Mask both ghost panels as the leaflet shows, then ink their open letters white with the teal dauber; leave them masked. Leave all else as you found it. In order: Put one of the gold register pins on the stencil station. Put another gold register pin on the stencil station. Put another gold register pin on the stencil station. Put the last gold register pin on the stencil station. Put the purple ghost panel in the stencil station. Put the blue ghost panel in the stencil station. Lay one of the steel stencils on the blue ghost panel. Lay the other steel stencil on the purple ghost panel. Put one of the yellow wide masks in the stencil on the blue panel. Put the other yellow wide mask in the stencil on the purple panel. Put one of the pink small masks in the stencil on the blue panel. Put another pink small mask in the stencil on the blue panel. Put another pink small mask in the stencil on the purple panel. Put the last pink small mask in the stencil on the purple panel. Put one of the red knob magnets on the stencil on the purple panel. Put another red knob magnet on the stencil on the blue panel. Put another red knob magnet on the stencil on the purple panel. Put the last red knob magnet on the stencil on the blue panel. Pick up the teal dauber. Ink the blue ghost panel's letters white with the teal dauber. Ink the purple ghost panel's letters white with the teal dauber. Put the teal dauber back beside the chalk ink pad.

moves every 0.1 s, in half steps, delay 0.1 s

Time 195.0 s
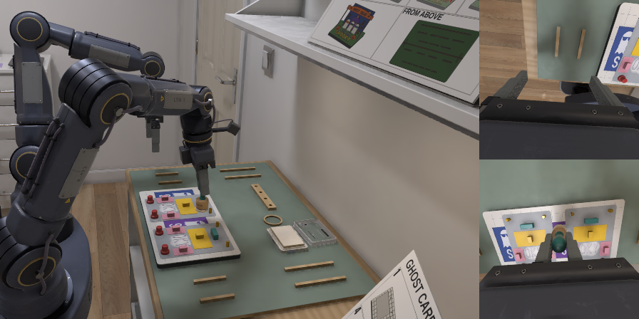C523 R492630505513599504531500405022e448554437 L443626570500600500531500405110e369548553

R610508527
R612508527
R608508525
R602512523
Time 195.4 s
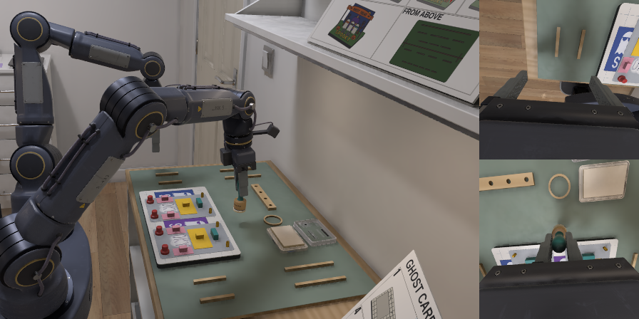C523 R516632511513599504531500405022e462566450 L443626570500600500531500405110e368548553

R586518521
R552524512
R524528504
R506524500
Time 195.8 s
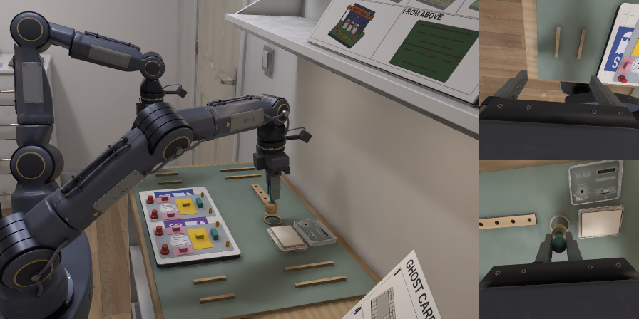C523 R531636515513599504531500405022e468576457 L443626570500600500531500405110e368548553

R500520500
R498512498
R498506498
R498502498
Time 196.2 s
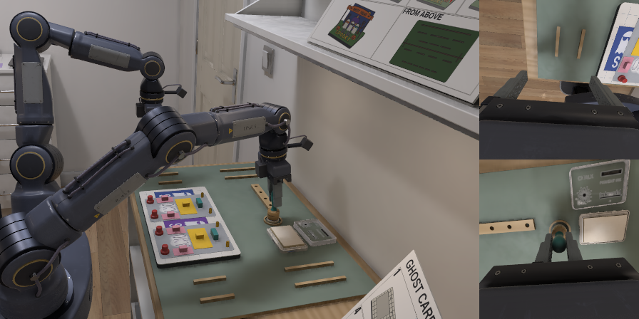C523 R532641515513599504531500405022e469577457 L443626570500600500531500405110e368548553

hold
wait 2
R498498498500500500518
hold
hold
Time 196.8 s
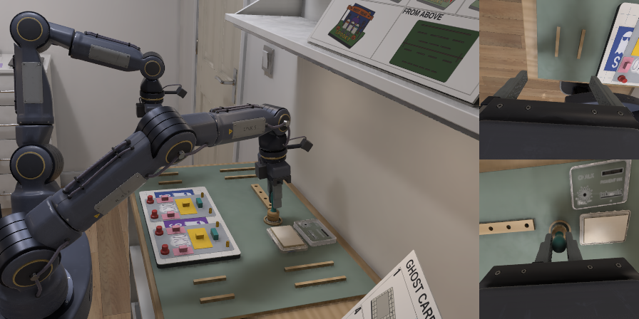C523 R532641515513599504531500405023e469577457 L443626570500600500531500405110e368548553

hold
hold
hold
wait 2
R488484494500500500540
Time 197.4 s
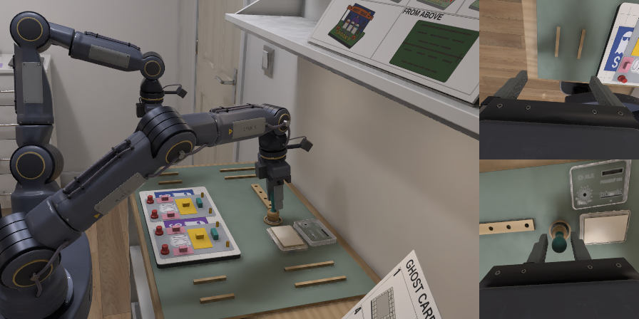C523 R532641515513599504531500405040e469577457 L443626570500600500531500405110e368548553

R474470490500500500540
R448458482502500500540
R424456475502500500540
R410454469500500500540e452438444
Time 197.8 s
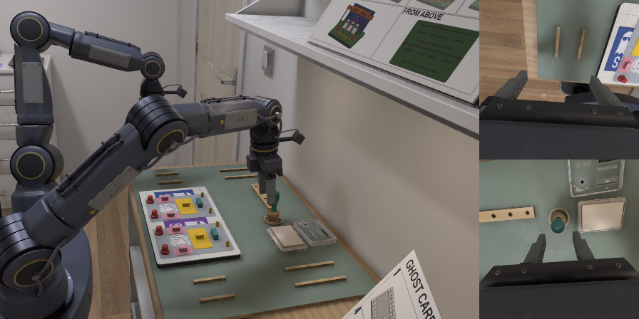C523 R522633512514599505531501405061e462567450 L443626570500600500531500405110e368548553

R408456469498500500540
R416458471500500500534
R426464475
R446474482
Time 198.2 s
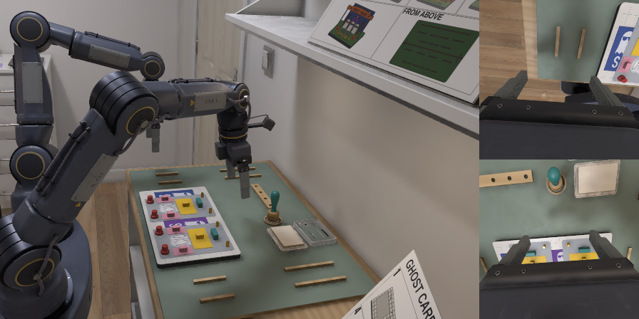C523 R506625506514599505531500405110e454558441 L443626570500600500531500405110e369548553

R464482488
R482492494
hold
hold
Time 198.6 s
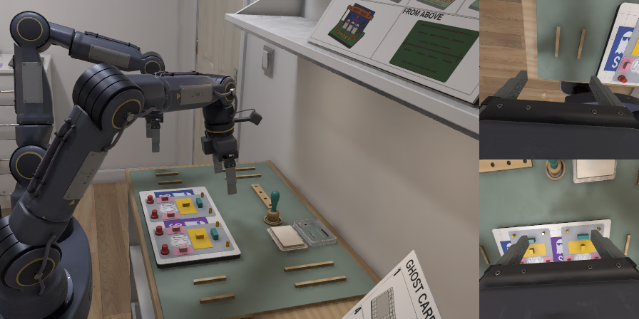C523 R499622504514599505531500405110e448554436 L443626570500600500531500405110e369548553

hold
hold
hold
hold
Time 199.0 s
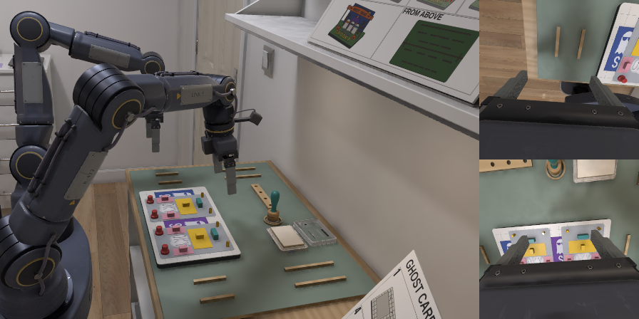C523 R499622504514599505531500405110e448554436 L443626570500600500531500405110e369548553

hold
hold
hold
hold
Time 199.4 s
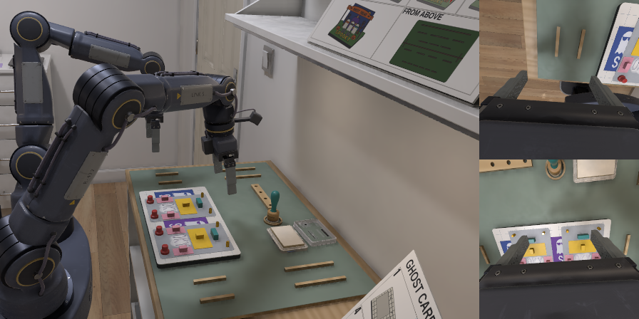C523 R499622504514599505531500405110e448554436 L443626570500600500531500405110e369548553

done
